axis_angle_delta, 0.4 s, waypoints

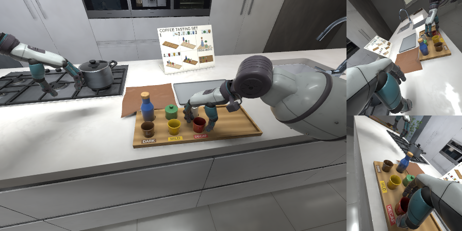R 612 -102 980, 0 0 -100, 64 77 0, 62, tips 21 16 153, 30 99 154, 6 99 155. L 699 422 1082, 0 0 -100, -59 81 0, 59, tips 22 -18 153, 30 -98 154, 6 -97 154. Base. Head 0 42. Camera 231 0 1361, 74 0 -67, 0 -100 0

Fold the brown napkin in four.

right position: 1.2 0.6 4.1; rotation: -0.36 0.93 0.07 0.1; gripper: 5.5; thumb: 0.1 0.8 0.0; index: -0.1 -0.4 0.0; middle: 0.0 -0.1 0.0
left position: 3.6 -4.4 -1.5; rotation: 0.00 0.00 1.00 12.8; gripper: 5.2; thumb: 0.0 -0.2 0.0; index: 0.0 0.3 0.0; middle: 0.0 0.2 0.0
base: 0.0 0.0 0.0
